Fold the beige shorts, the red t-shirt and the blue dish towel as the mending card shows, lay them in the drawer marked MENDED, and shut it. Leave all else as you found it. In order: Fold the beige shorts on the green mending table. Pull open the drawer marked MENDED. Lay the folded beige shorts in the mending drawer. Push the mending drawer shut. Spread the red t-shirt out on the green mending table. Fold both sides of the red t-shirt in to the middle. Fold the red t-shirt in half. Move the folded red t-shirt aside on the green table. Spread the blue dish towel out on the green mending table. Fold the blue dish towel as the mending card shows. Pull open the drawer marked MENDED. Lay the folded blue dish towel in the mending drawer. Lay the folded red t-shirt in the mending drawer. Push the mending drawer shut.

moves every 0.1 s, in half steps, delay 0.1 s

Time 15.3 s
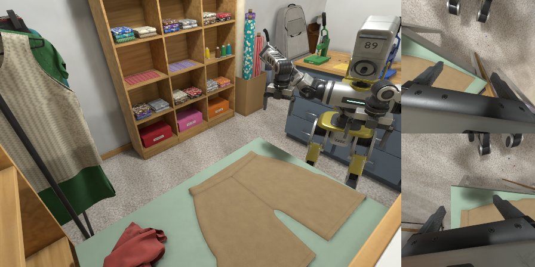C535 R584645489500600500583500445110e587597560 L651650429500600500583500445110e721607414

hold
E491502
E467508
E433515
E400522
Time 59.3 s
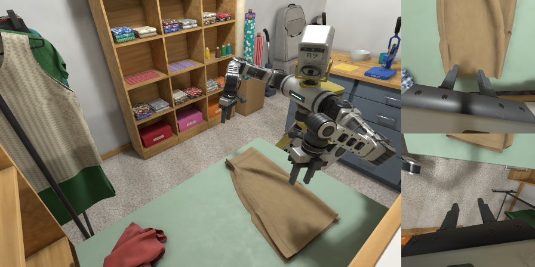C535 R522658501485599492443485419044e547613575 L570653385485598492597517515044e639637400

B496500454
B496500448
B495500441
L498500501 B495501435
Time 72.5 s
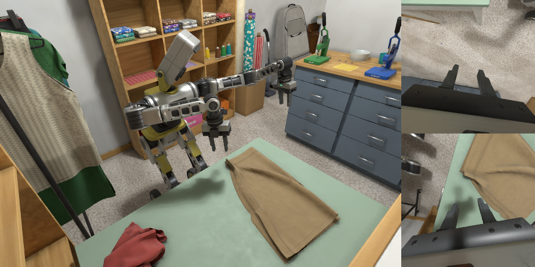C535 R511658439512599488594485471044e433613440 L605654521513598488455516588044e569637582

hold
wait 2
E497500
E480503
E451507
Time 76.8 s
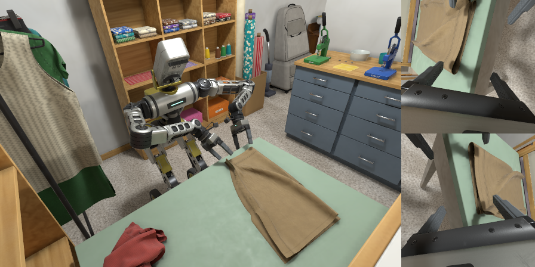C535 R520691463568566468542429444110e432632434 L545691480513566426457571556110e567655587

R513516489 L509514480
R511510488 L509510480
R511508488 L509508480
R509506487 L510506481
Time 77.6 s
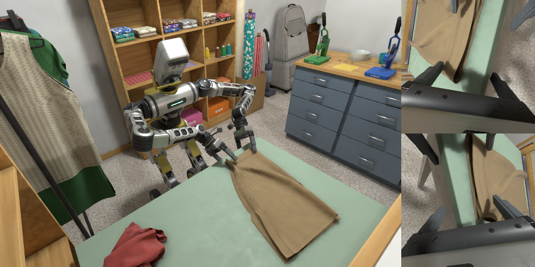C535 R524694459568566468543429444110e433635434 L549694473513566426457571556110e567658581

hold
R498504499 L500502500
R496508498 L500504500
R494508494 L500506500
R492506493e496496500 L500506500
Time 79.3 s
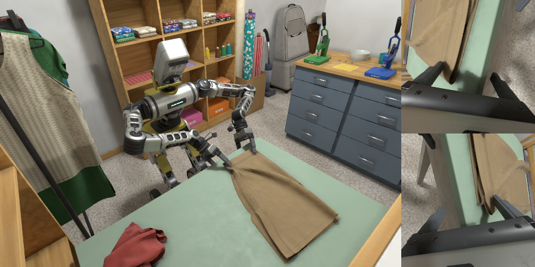C535 R517698454568566468543429444110e425636432 L549698473513566426457571556110e567660581

hold
hold
R504506502 L500504500
R505510503 L500508500
L500508500
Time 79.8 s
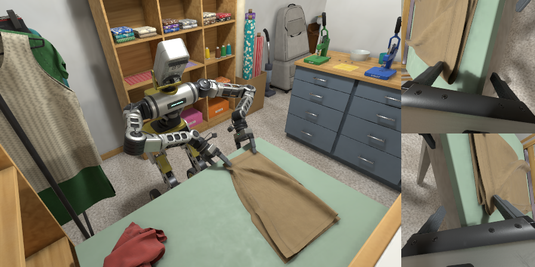C535 R517699454568566468543429444110e425637432 L549698473513566426457571556110e567660581

R502502501
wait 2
R500504500
R500506500
hold
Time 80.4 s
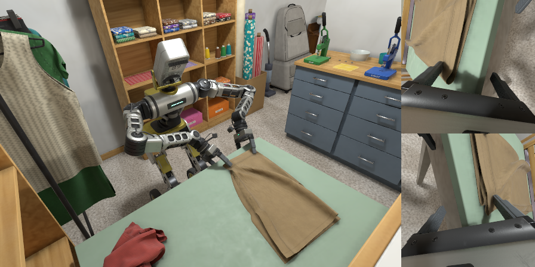C535 R518699454568566468542429444110e426638432 L549699473513566426458571556110e567660582

hold
R493504510 L493502510
R488504518 L484502521
R486504522 L481502526
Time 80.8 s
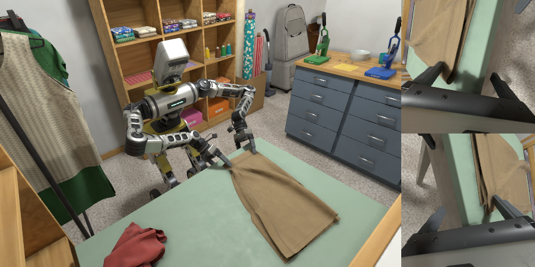C535 R517699455568565467542428444110e426638432 L548699474513566426458571556110e567660582

R486504522 L483502527
R485504524e504494500 L483502527
R485504524e506492501 L483502527
R485504524e504498500 L481502526
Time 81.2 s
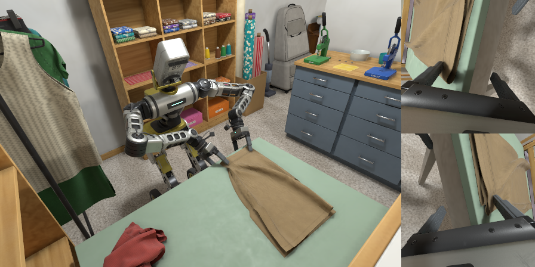C535 R514699459568565467542428444110e426638432 L545699479513566426458571556110e566659586

R486504522e503504499 L481502526
R485504524 L481502526
R486504522 L483502527
R485502524 L483502527
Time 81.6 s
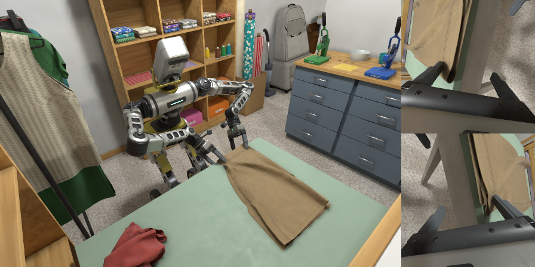C535 R511699464568565467542428444110e427638432 L541699485513566426458571556110e565657590

R486502522 L485502524
R491504513 L490502515
R497504505
hold
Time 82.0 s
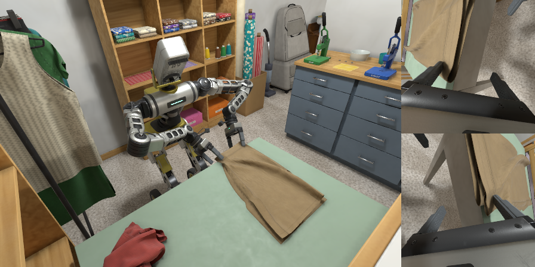C535 R509699467568565467542428444110e428639432 L538699490513566426458571556110e564656594

hold
R507488499 L501490494
R513474498501500503475 L504478488502500501475
R516470491 L509472484
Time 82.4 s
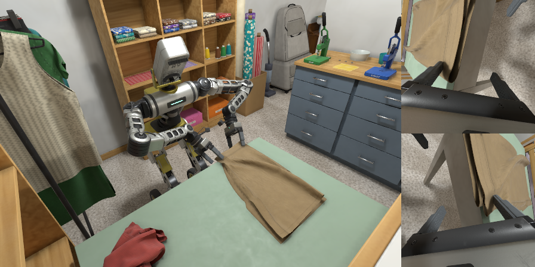C535 R510698467568566467542429444110e429639432 L538698489513566426457571556108e564656593

R514476487502500501460 L511476483500500500467
R513478484500500500475 L511480483
R510480485500500500470 L510482485500500500478
R510484485 L512482486
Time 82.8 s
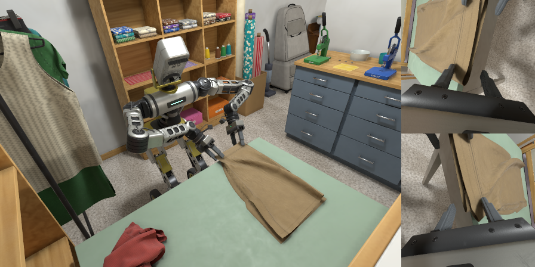C535 R512692465567566467543429444046e428635433 L540693486513567427457571556045e565655591

R509486487500500500481 L509484487500500500482
R507488490 L507488490
R506492494 L506492494
L505496496
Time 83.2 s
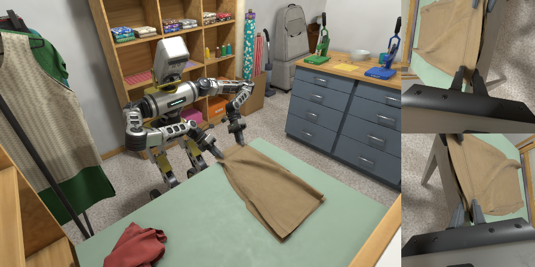C535 R514689462567567468543429444020e427632432 L542690483513567426457571556020e566655589

R501498498
hold
R500500500500500500490 L500500500500500500490
R500500500500500500490 L500500500500500500490
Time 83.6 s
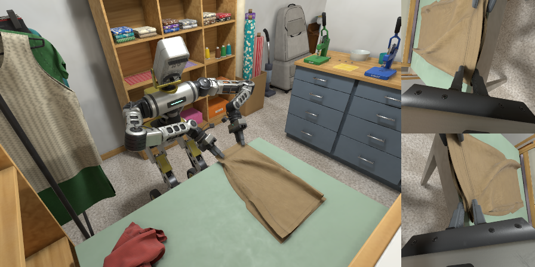C535 R515689462567567468543429444020e427632432 L542689483513566426457571556020e566655588

R500500500500500500493 L500500500500500500491
R500502500500500500495 L500500500500500500495
L500500500500500500495
hold
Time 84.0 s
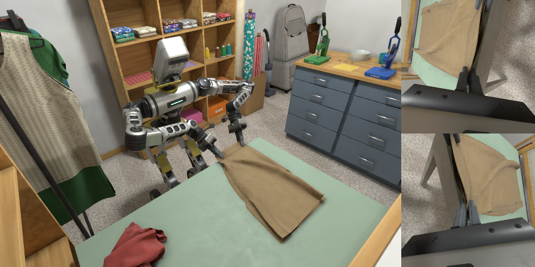C535 R515689462568566468543429444007e427632432 L542689483513566426458571556006e566655588

hold
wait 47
R496486503505500503500 L497486505504500505500
R493468508508500507500e492466502 L493470508508500507500
R493458510510500507500e491458504 L493460508511500506500
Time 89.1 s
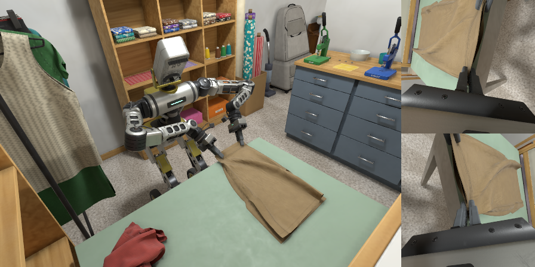C535 R514688462567567468543430443007e427631432 L542688483512567427457570557006e566654588

R493458510510500507500 L495458509511500506500
R493456508510500507500 L495456509510500507500
R493456510510500507500 L493456510510500507500
R493454510510500507500 L493454510508500507500
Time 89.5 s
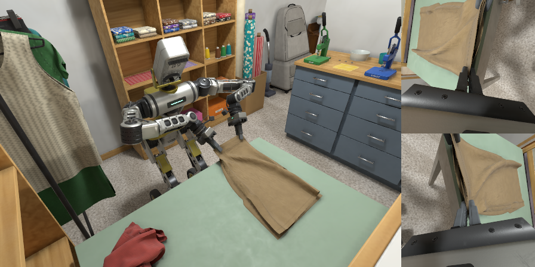C535 R513678464563573474547438438007e424622433 L540678485508574433453562562005e568649586

R492454511510500507500 L492452511508500507500
R492452511508500507500 L492452511508500507500
R490450510509500505500 L492452511509500505500
R490448510509500505500 L492450511509500505500
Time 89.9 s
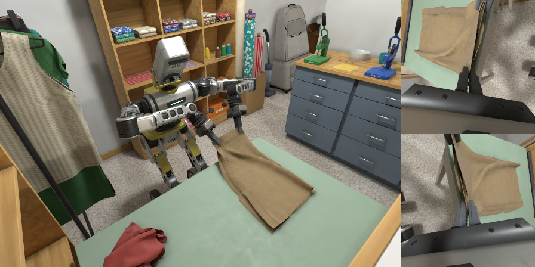C535 R511669467559578478550444434007e422617434 L539669487505577437450557566005e568647584

R492448511508500507500e490468510 L492448511508500507500
R492448511508500507500 L493446512508500507500e503472481
R491446513508500507500 L491446513508500507500
R489444512508500507500 L491446513508500507500
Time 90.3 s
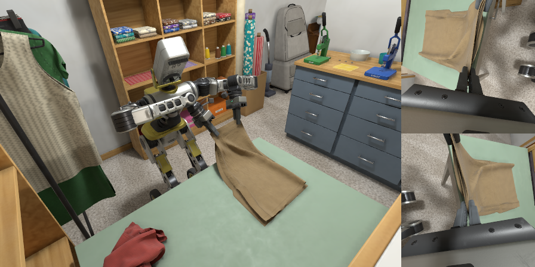C535 R509658469556581483552450431007e420611436 L537658490501581442448550569005e569642579

R491444513508500507500 L491446513509500505500
R491442513508500507500 L491442513509500505500
R488442514508500507500 L490442515508500507500
R488440514508500507500 L490440515508500507500
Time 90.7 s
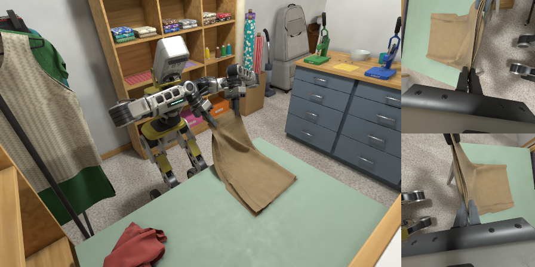C535 R507645472551585489555457428007e419605439 L534645493497585447446543572005e570635573

R488440514508500507500 L490438515509500505500
R488438514509500505500 L490438515509500505500
R490440515509500505500 L490442515508500507500
R493462510 L493462510
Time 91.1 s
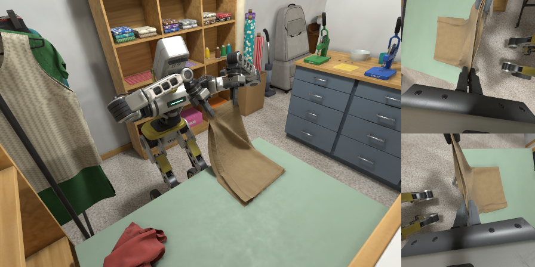C535 R505633475548587493556463426007e419602441 L532633496494587452444537574005e569630568

hold
R500498500
hold
hold
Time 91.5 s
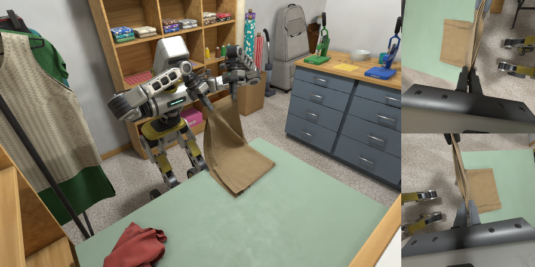C535 R504628476547588495557466425007e419600442 L531628497492588453444535575005e569627566

hold
hold
hold
hold
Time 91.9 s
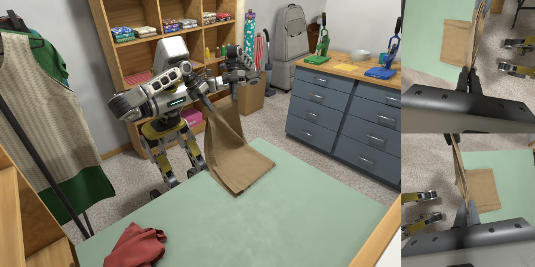C535 R504628476547588495557466425007e419600442 L531628497492588453444535575005e569627566

hold
hold
hold
R513500480503500504500e510516503 L514500483504500502500
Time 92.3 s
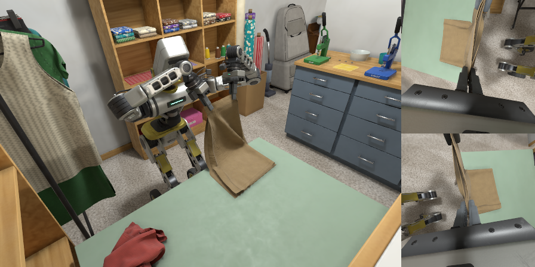C535 R504628476547588495557466425007e419600442 L531628497492588453444535575005e569627566

R527500462506500506500 L528500465507500504500e494494481
R536502454508500507500 L535502456508500507500e494488481
R535500457509500505500 L534498459506500506500e495482484
R532504458508500507500 L534504459509500505500e494484481
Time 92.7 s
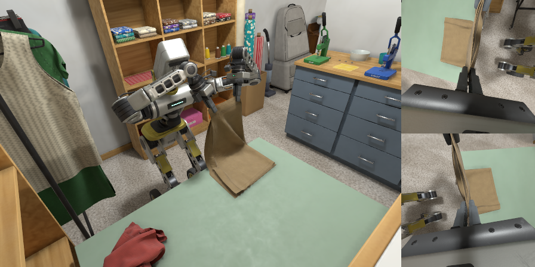C535 R509628470544590498558470424007e423603442 L536628491489590457443530576005e568627562

R532504458506500506500 L534504459509500505500e494486478
R532504458506500506500 L533504461506498506500
R531504460507500504500 L533504461506498506500
R531506460509502505500 L531508460506500506500
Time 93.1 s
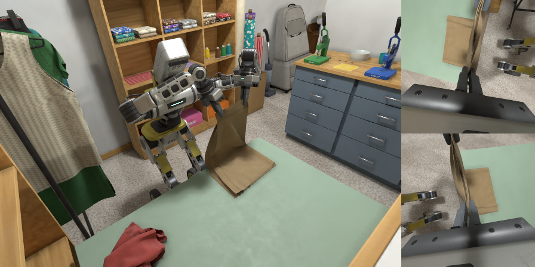C535 R516629461540592503559477423007e429606442 L543629482486591462441523578005e567624557

R531510460508502507500 L530510462509500505500e490492467
R530514462508500507500 L531514464509500505500e489484474
R530520462508500507500 L529518463508500507500e489488474
R530524462508500507500 L529524463508500507500
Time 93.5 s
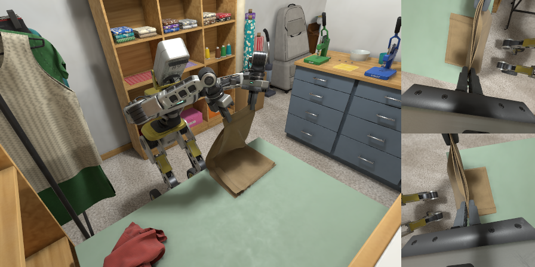C535 R523632452536593510560486421007e438609445 L550632473481593468441515579005e564622549

R530526462508500507500 L531526464509500505500
R529528463508500507500 L528528465509500505500
R527528467507500504500 L526530469506500506500
R516520479504500502500 L518520480
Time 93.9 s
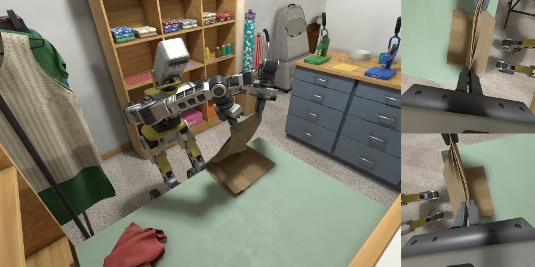C535 R529637445531594515560493421007e446612448 L556637466477594474440508580005e562622542

L507506492502498501500
hold
hold
hold
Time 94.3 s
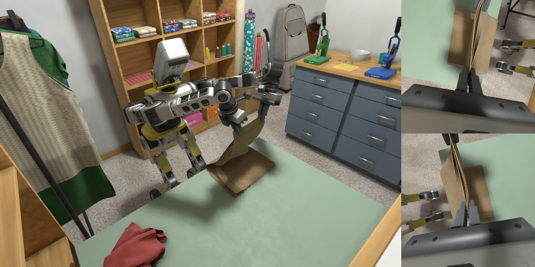C535 R531640442530594517561494421007e449614449 L558640464476594475440505579005e561623539

L499498502
R499498502 L498498504
R495498504 L497500505 B502500500
R494500506 L496500507 B504500500
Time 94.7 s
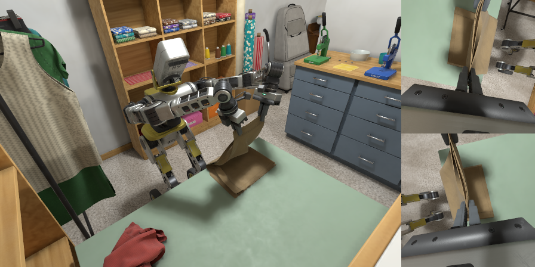C535 R531640442531594516561494421007e448614449 L558640464476594475439505579005e561623540

R494500506 L494500506 B505500500
R493500510 L493500510 B506500500
R491498513 L491500513 B507500500
R490500515 L490500515 B509500500
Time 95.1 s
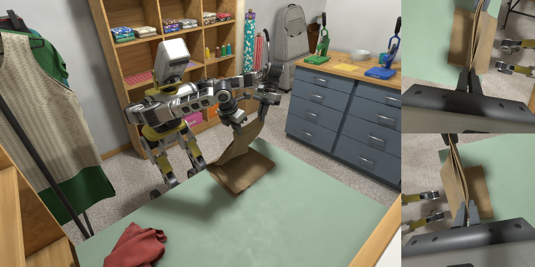C535 R531639442531594516561494421007e448614445 L558639464476594475439505579005e564623540

R488500514 L490500515 B510500500
R487500516 L489500517 B510500500
R486500517 L487500520 B511500500
R484500521 L486500522 B512500500
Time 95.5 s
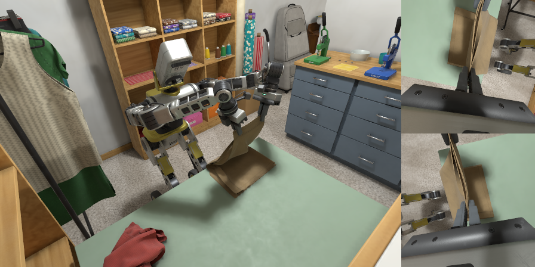C535 R531640442531594516560494421007e447614439 L558640464476594475439505579005e568624540

R484500521 L484500521 B513500500
R483500523 L483500523 B514500500
R482498524 L482498524 B515500500
R482498524 L482500524 B515500500
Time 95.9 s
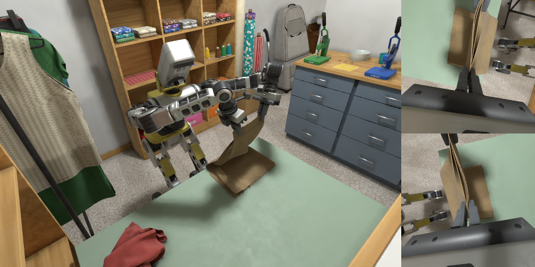C535 R531640442531594516560494421007e446613434 L557640464476594475439506579005e572625539

R479498525 L481500526 B516500499
R479500527 L480500528 B516500499
R480500525 L481500526 B517500500
R480500528 L480500528 B517500500
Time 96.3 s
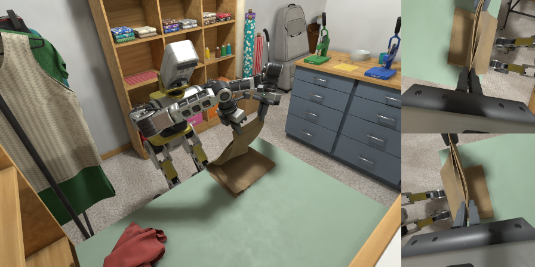C535 R530640442531594516560494420007e446613427 L557640464476594475440506580005e577626538

R480498528 L480500528 B517500500
R479500527 L480500528 B517500500
R479500527 L480498528 B517500500
R479500527 L480500528 B517500500
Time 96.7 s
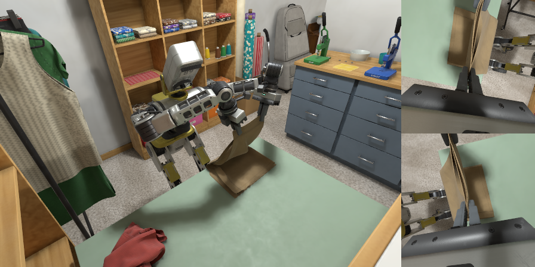C535 R530640442531594516560494420007e447612418 L557640464476594475440506579005e584627537

R479498527 L478500529 B517500500
R478498529 L479500530 B517500500
R480500528 L480498528 B517500500
R481500526e487490500 L481498526 B517500500
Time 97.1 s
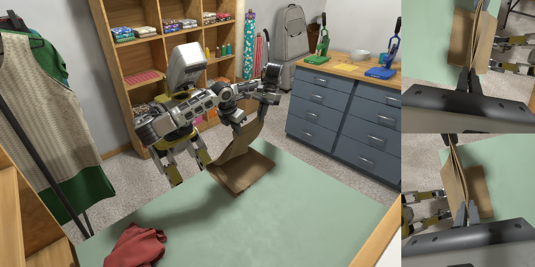C535 R530639442531594516560494421007e448612413 L557640464476594475440506579005e588628536

R480500524 L482500524 B516500500
R480500524 L482500524 B515500500
R482500524 L482500524 B514500500
R483498523 L485500524 B514500500
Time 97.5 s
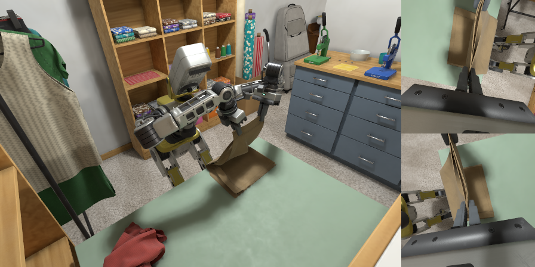C535 R530640442531594516560494420007e450610407 L557640464476594475440505580005e592628534

R484498521 L485500524 B513500500
R485500519 L484500521 B513500500
R485500519 L485500519 B512500500
R486498517 L489500517 B511500500
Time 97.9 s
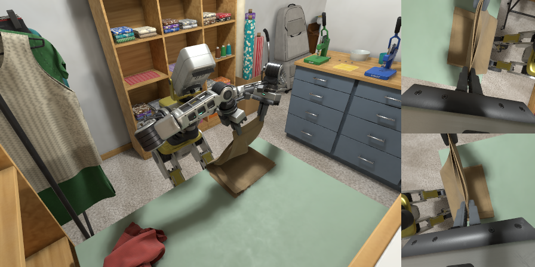C535 R530640442531594516560494420007e452609401 L557640464476594475440506579005e596628532

R489498517 L490500515 B509500500
R490500515 L491498513e498492512 B508500500
R490500510 L491500513 B507500500
R491500509 L492500511 B506500500
